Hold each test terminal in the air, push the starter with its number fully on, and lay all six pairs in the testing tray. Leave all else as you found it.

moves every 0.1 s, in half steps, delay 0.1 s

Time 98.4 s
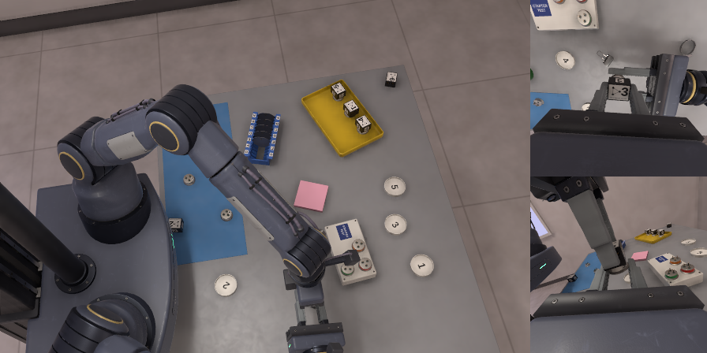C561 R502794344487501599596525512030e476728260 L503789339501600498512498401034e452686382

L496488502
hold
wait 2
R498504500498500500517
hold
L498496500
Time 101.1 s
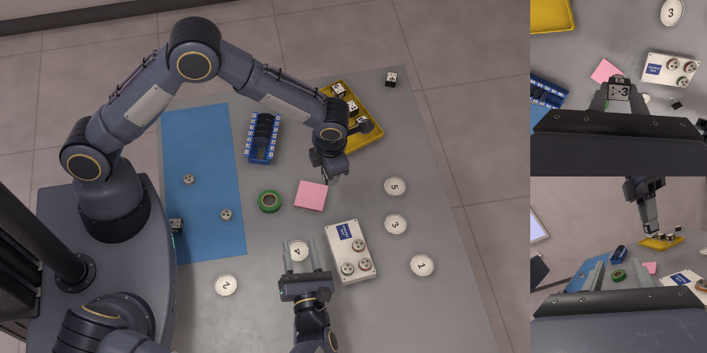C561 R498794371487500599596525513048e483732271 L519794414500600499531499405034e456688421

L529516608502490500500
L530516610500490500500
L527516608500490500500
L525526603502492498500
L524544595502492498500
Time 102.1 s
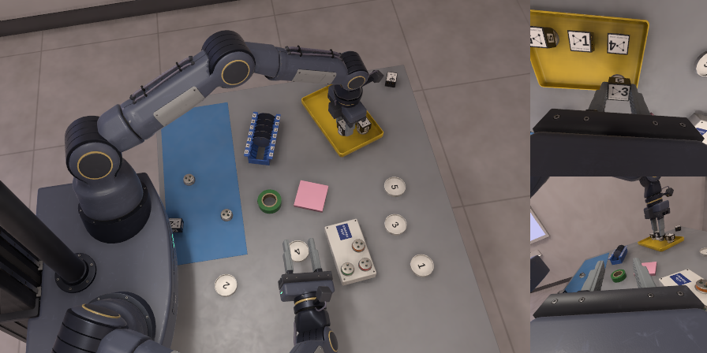C561 R498794371487500599596525513048e483732271 L532816459499600500545500411034e466719439

L498534498
L498516500
L498506498
hold
hold
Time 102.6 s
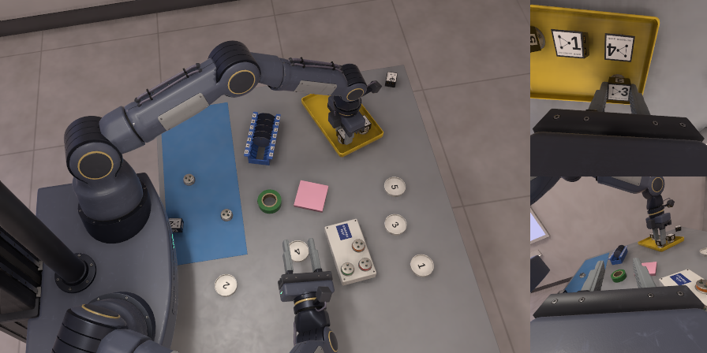C561 R498794371487500599596525513048e483732271 L532825459500600500546500411034e468725439

L498500498500500500510
hold
hold
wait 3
L498486500
L498462500
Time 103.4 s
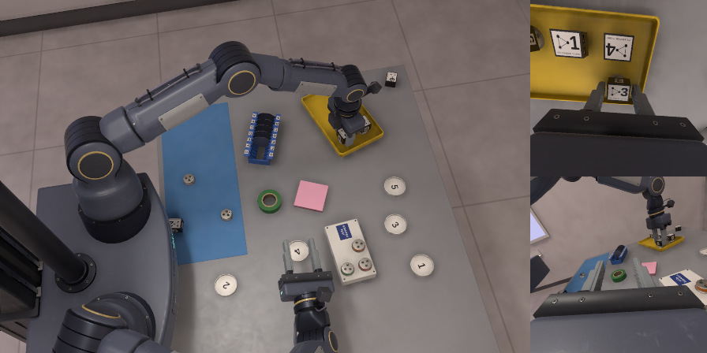C561 R498794371487500599596525513048e483732271 L532825459499600500546501411044e468725439

L498438500
L498422500
L498422500
L498430500
L498452500
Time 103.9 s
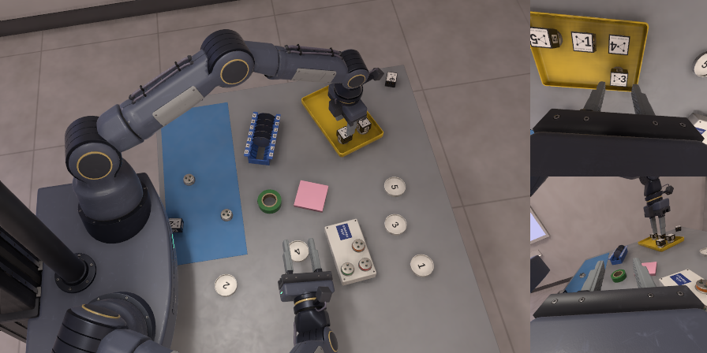C561 R498794371487500599596525513048e483732271 L532810459500600500546501411044e465715439

L496478498
hold
hold
hold
B497501500
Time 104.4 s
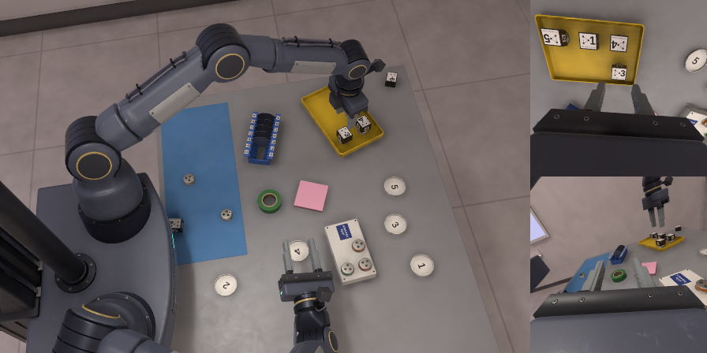C561 R498794371487500599596525513048e483732271 L532804459500600500546501411044e464712438

B487503500
L496498500 B473507500
B460510500
B450513499
B443514499
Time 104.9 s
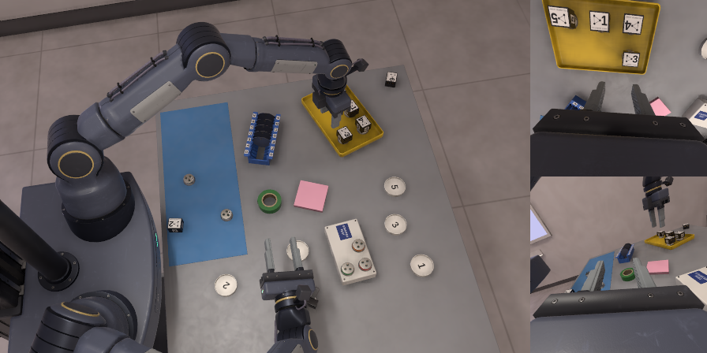C561 R485794373487500599596525513048e473732272 L519804461499600500546501411044e453711440

B440515499
B442515500
B447514500
B457511500
B468508499
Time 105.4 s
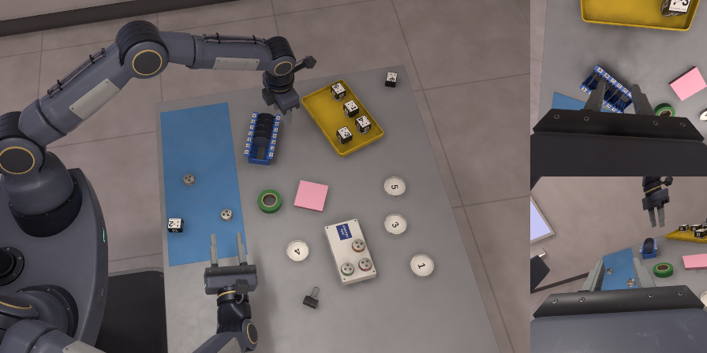C561 R455794377487500599596525513048e442732276 L489804465500600500545500411044e424712443

B482504500
hold
hold
hold
R494496498500500500500
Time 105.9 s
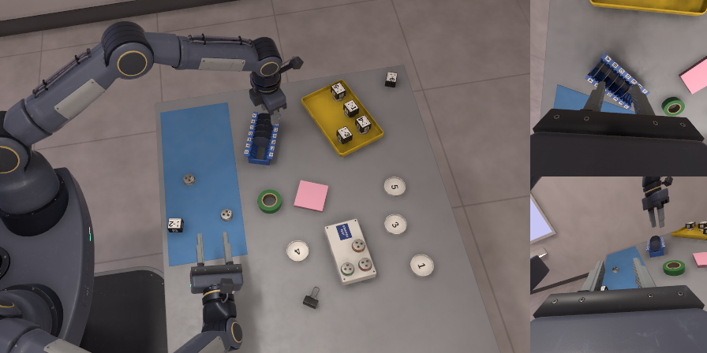C561 R449795377487500599596525513048e433732277 L483805465499600500545501411044e415712444

hold
hold
hold
L471498484500514500500
L444498468500528500500
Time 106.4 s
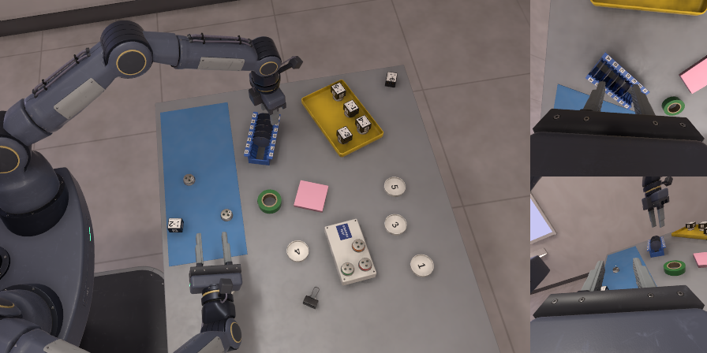C561 R449794377487500599596525513048e433732277 L482805465500600500545501410044e415712444

L429498457500536500500
L423500455500540500500
L421500455500540500500
L423500455500540500500
L423500453500540500500
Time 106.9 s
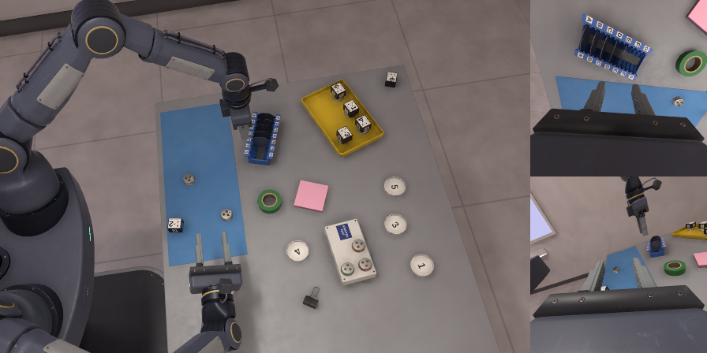C561 R449794377487500599596525513048e433732277 L463805454500600501512501401044e406696444

L423500453498540500500
L423500455498540502500
L423502457500540502500
L423504455500540500500
L425508455500540500500
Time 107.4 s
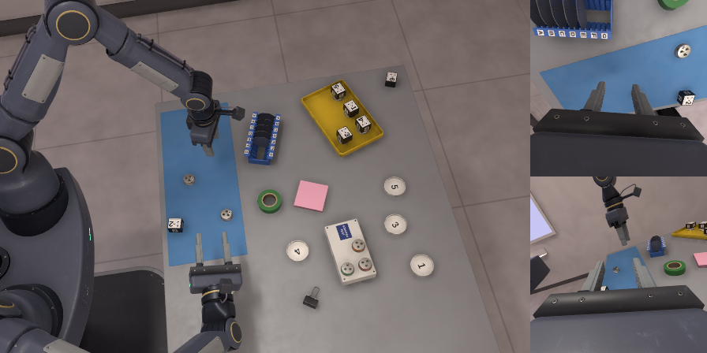C561 R449794377487500599596525513048e433732277 L445805443500600500479500402044e396685444

L427522457500540500500
L433536462500540500500
L448548471498536500500
L462550478498530502500
L479532489500518502500
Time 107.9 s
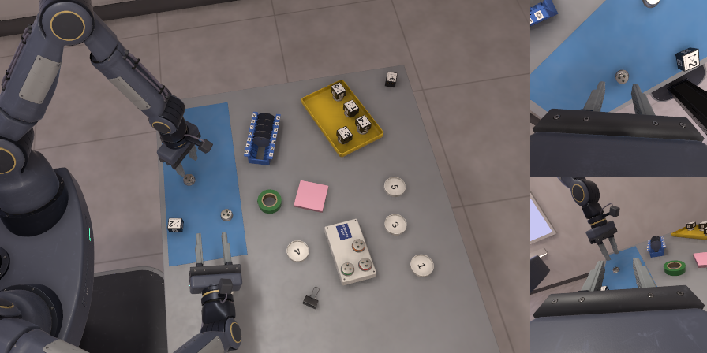C561 R449794377487500599596525513048e433732277 L427814433500600500444500417044e395683442

hold
hold
hold
L498522500
L498544500
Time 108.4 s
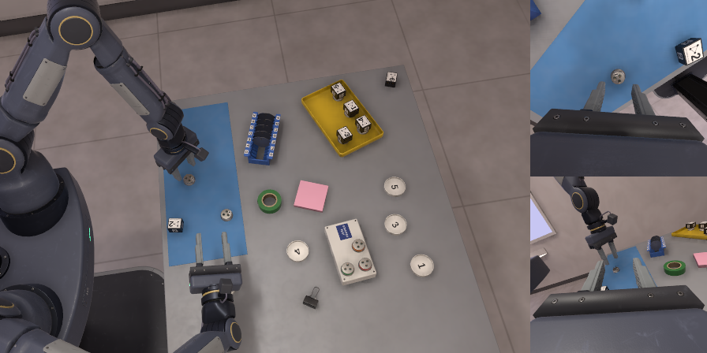C561 R449794377487500599596525513048e433732277 L426817432500600500439500421044e398685441

L500550500
L500542502500498498500
L498530500
L498520500
hold
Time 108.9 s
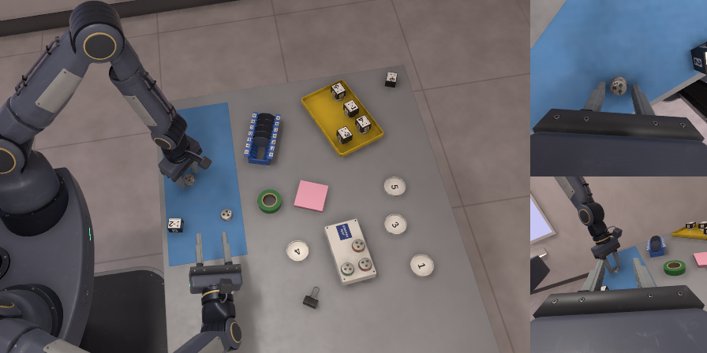C561 R449794377487500599596525513048e433732277 L426828432500600500440500420044e406693439

L498502500
hold
L498498500500500500474
hold
hold
hold
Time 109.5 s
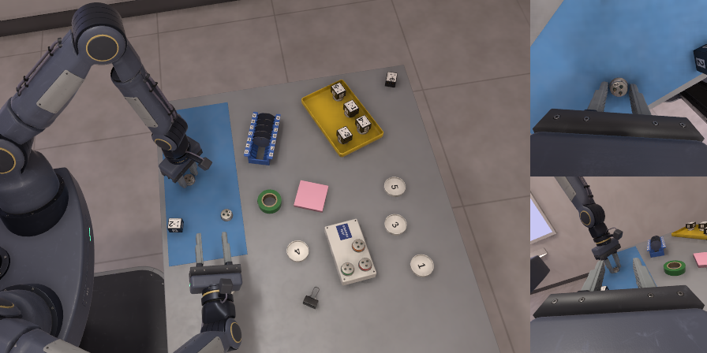C561 R449794377487500599596525513048e433732277 L426829432500600500440500420029e407694439

hold
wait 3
L498470498500498500500
L498436498500492500500
L500408498500482500500
L502396494500474500500
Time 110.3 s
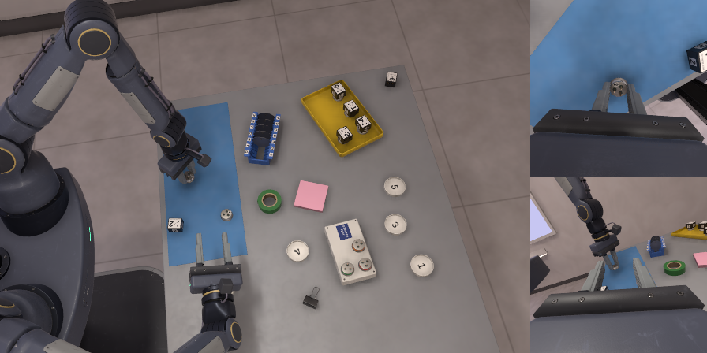C561 R449794377487500599596525513048e433732277 L426823432500600500442500419027e403690440

L508400477500470500500
L519406461500468500500
L530422438500468502500
L537440421500468502500
L542462411500470500500
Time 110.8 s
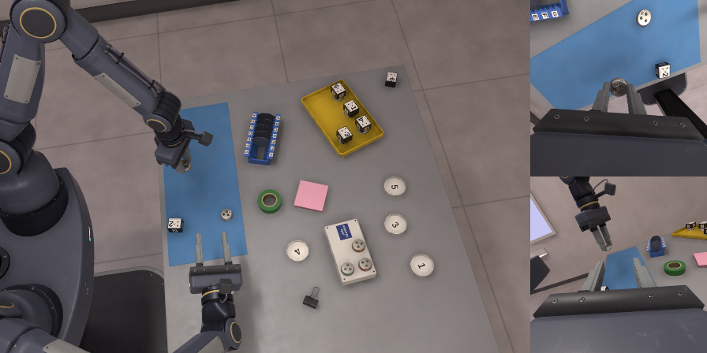C561 R449794377487500599596525513048e433732277 L430798424500600500466500406027e387674435

L548476405500470498500
L548482405498468500500
L548484403498468500500
L544488403500470500500
L538492403500472498500
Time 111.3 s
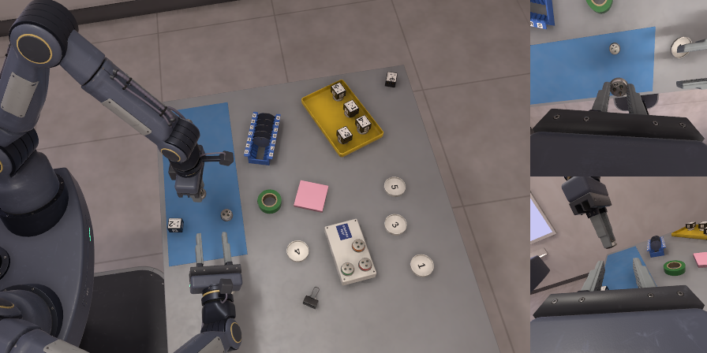C561 R449794377487500599596525513048e433732277 L441791402500600500492500400027e393674420

L529500402500476498500
L520508408498484498500
L511510427498492500500
L507506449
L502502474
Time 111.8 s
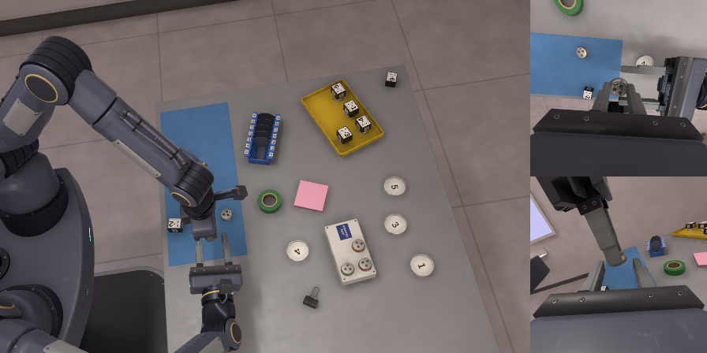C561 R449794377487500599596525513048e433732277 L449792376500600500513500401027e399679403

L500500494
hold
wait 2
R498498500500500500470
hold
hold
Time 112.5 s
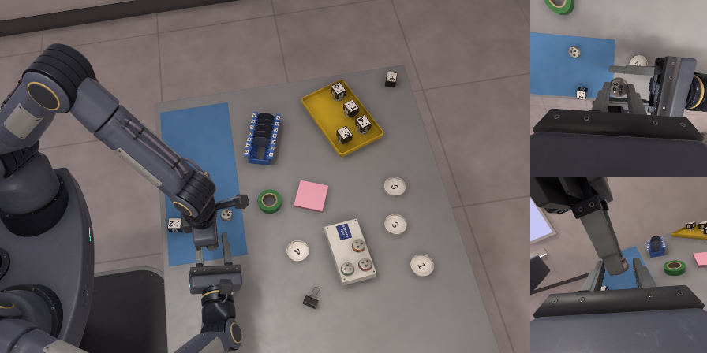C561 R449794377487500599596525513048e433732277 L450792372500600500512500401027e400680401

hold
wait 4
L498500502500500500512
hold
hold
hold
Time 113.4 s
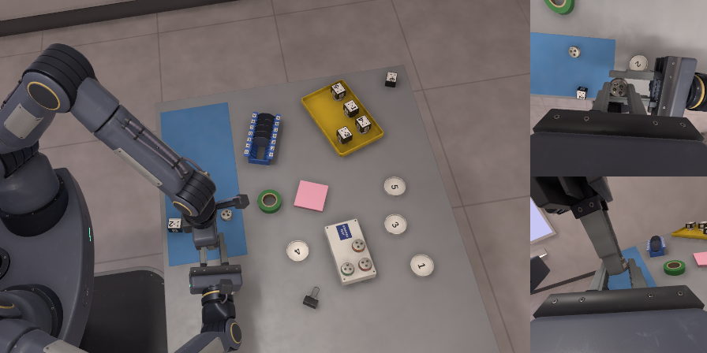C561 R449794377487500599596525513031e433732277 L450792372500600500512500401027e400680401

L498498500
L498498500
L496482500
L496454500
R499498488 L488444507500490498512
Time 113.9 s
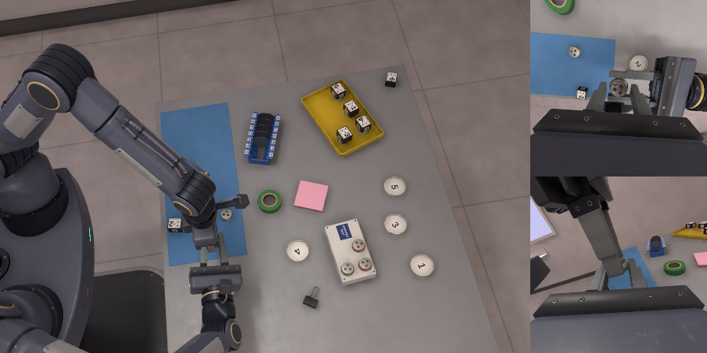C561 R449794377487500599596525513031e433732277 L450791372500600500513500401039e400679401

R504498464 L475456518500476500500
R506498445 L464478529500466500500
R506498445 L458492535500462500500
R504498464 L456502535500462500500
R501500482 L456508537500462500500
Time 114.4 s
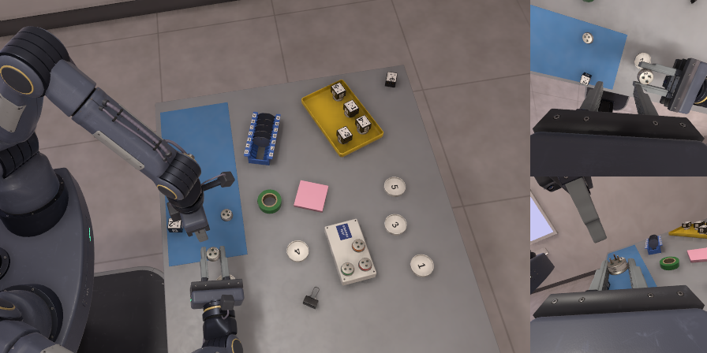C561 R450794368487500599596525512031e431730272 L444782376500600500530500405051e391672405

L458516535500460500500
L462524531500462500500
L466532528500462500500
L468536528500462500500
L470540524500462500500
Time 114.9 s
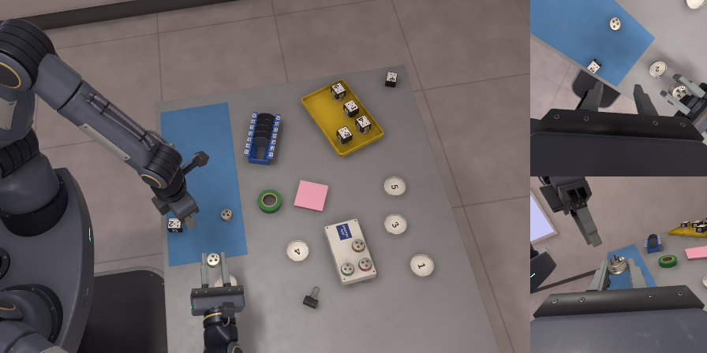C561 R450794365487500599596525513031e430730271 L433788386500600500564500424051e386669405

L471542522500462500500
L475542520500462500500
L475544522500462500500
L475546522500464500500
L475546520500462500500
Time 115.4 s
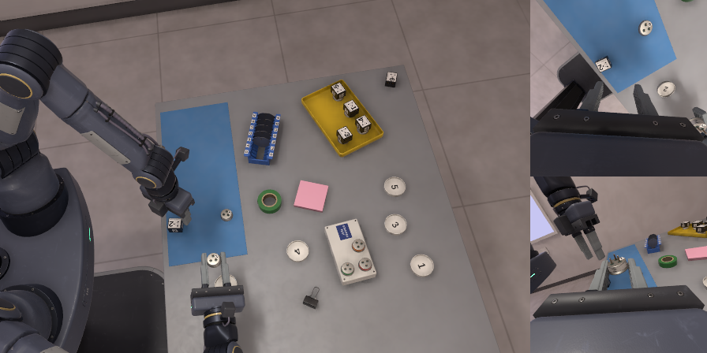C561 R450794365487500599596525513031e430730271 L427798391500600500585500448051e390672402

L477546518500462500500
L477546518500462500500
L479546517500462498500
R498498502 L479546517500464498500
L485534513500474500500
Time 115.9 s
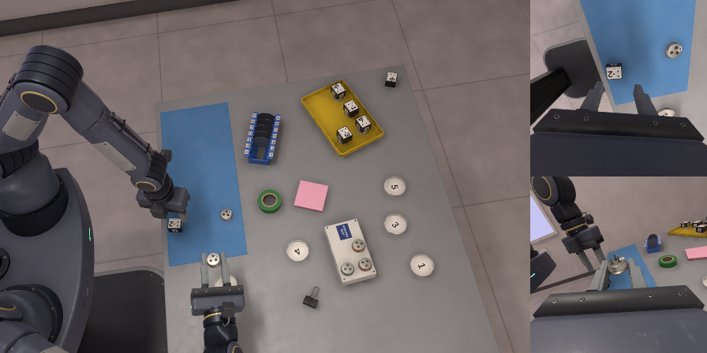C561 R450794365487500599596525513031e430730271 L421812396500600500599500483051e398678398

L492516507500488500500
hold
L496498500500500500500
hold
L498510500
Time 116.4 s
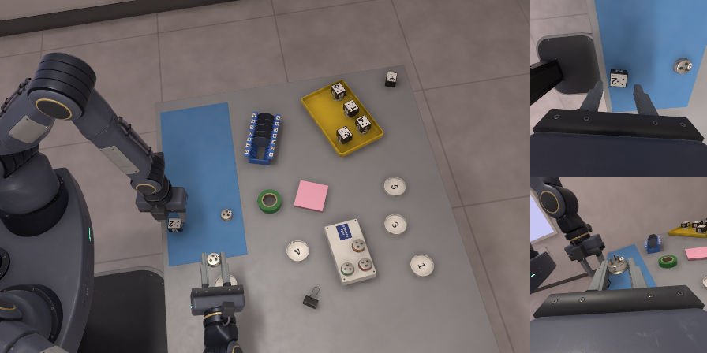C561 R450794365487500599596525513031e430730271 L420817398500600500600500495051e401682398

L498534500
L498548500
L498548502
L498540502
L498526500
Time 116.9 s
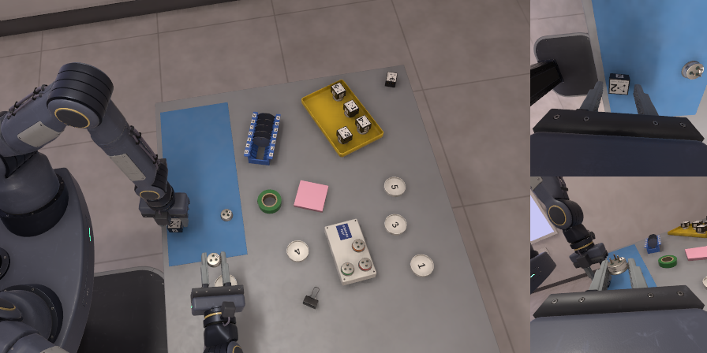C561 R451794365487500599596525513031e430730271 L419825398500600500600500495051e408689398

L498512500
hold
L498500502
L498500502500500500467
hold
hold
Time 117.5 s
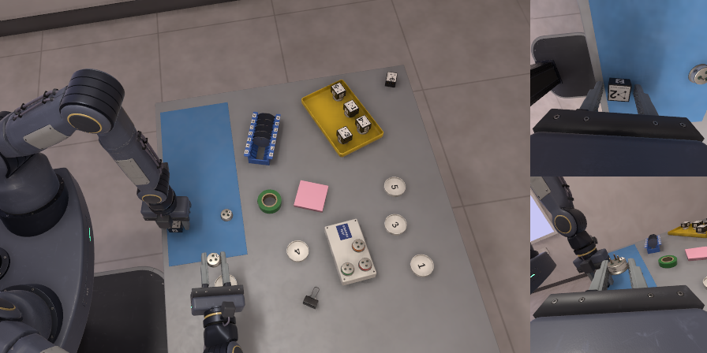C561 R450794365487500599596525513031e430730271 L419829398500600500600500495051e411692398

hold
L498498500
hold
hold
hold
L498472500500504500500
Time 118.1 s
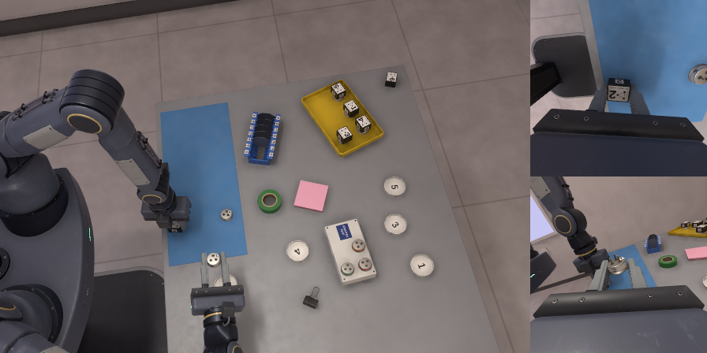C561 R450794365487500599596525513031e430730271 L419829398500600500600500495034e411692398

L498444500500510500500
L498426500500522500500
L498428500500532500500e447442518
L502426498500538500500
L504430496500538500500
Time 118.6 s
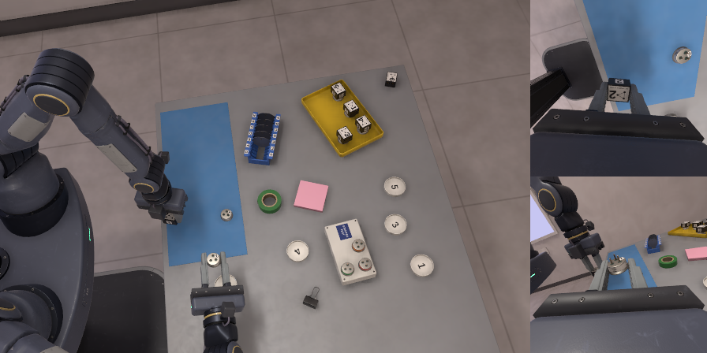C561 R450794365487500599596525513031e430730271 L420814397500600500597500477034e401681400

L509430489500540500500
L513434483500538502500
L520436475500538500500
L524442470500538500500
L530450464500538500500
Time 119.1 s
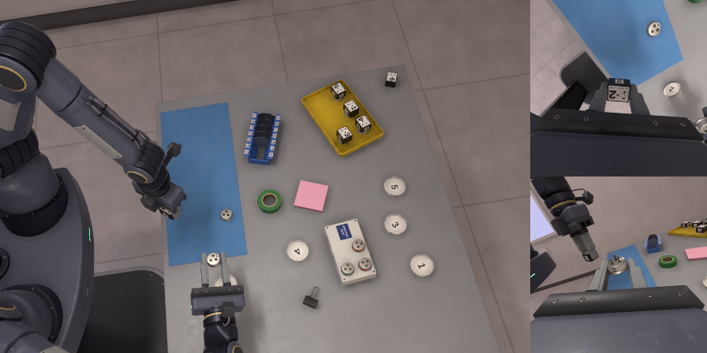C561 R450794365487500599596525513031e430730271 L423797394500600500585500448034e387670405

L535454460500538500500
L539460455500538500500
L539466453500538500500
L541472453500538500500
L543474451500538500500
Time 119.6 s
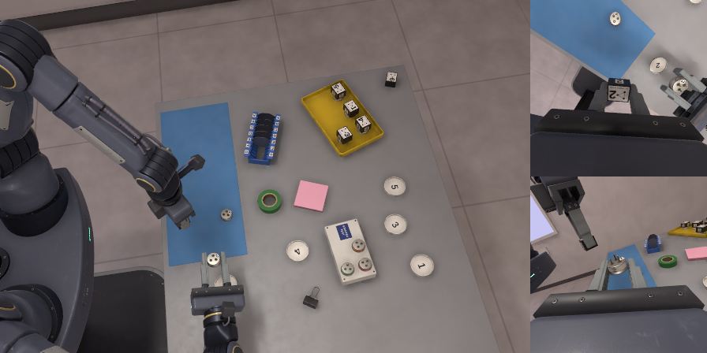C561 R450794365487500599596525513031e430730271 L433785381500600500559500419034e385669405

L543482449498538500500
L545490449498538500500
L545498449500538500500
L545504449500536498500
L537506455498532498500
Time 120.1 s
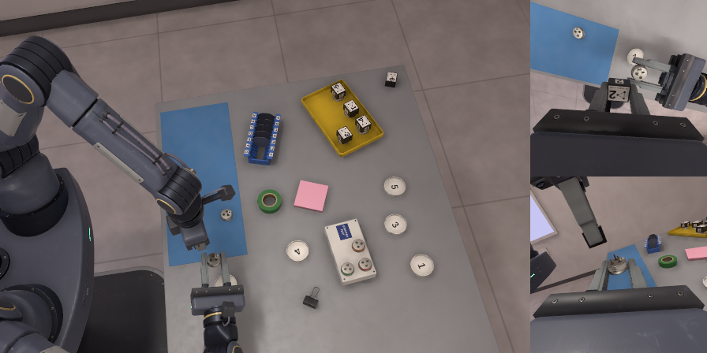C561 R450794365487500599596525513031e430730271 L445783367499600501527501404034e393674400

L530506464498526500500
L517502483500514500500
hold
L498498500
hold
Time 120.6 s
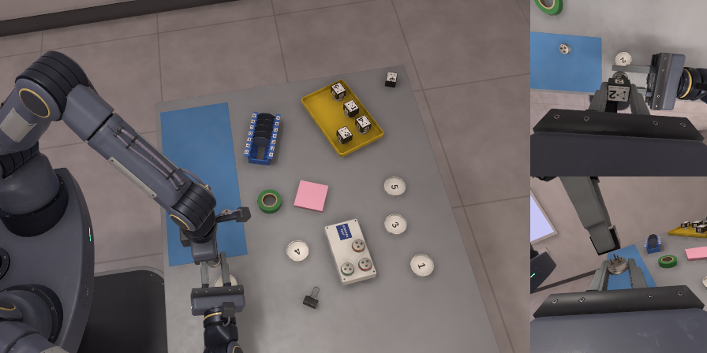C561 R450794365487500599596525513031e430730271 L451784361499600500512500401034e398679397

hold
B507504500
B518512500
L502500506 B531521500
L503502508498500500500 B540527500
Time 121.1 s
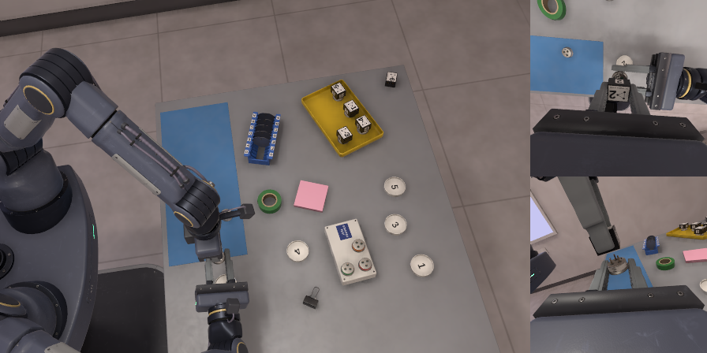C561 R454794368487499599596525512031e433730274 L455784364500600500512500401034e401679399

B548531500
L498498500 B550532501
B549532501
B542528500
R494496498500500498500 B535523500
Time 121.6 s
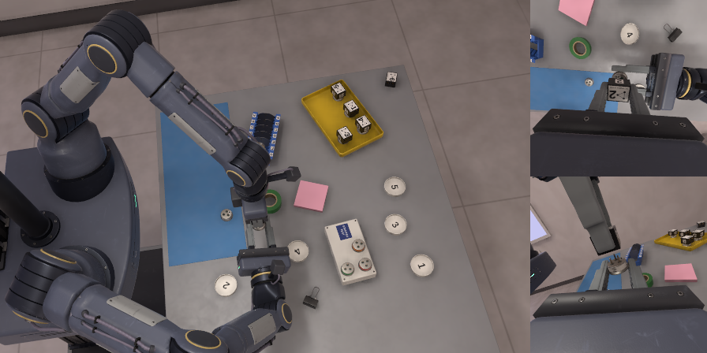C561 R475794386487500599596525513031e455730293 L476784382499600500513500401034e423679418

B522515500
B510507500
hold
L496498498
hold
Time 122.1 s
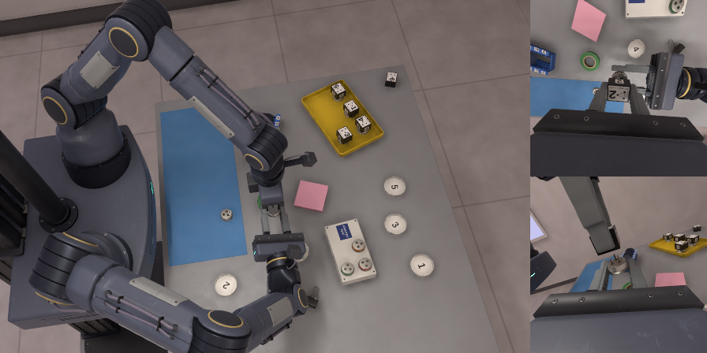C561 R484794394487500599596525513031e464730300 L484783390500600500513500401034e432678426

hold
hold
hold
hold
L498506500
L498514500
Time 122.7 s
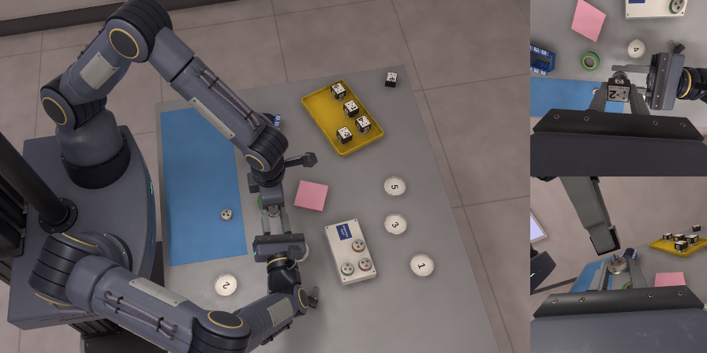C561 R484794394487500599596525513031e464730301 L485784390500600500513500401034e432679426

L498516502
L498512502500500498500
L498512502
L498512502
hold
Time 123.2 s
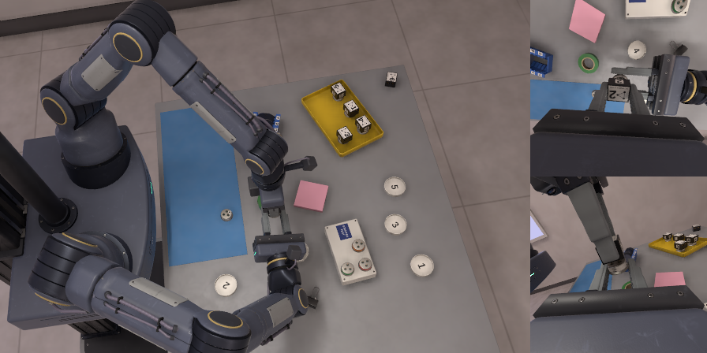C561 R484794394487500599596525513031e464730301 L485788390500600500513500401034e433680425

hold
L496504502
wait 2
L498512502
L498522500
L496528502
L496528502
